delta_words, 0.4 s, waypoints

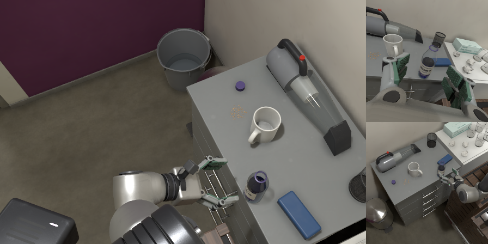R 70 938 291, 86 46 21, 23 1 -97, 86. Camera 1097, -3 90 44, 100 4 0

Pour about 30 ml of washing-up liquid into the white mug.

R right 3 down 4 near 3 tipaway 0
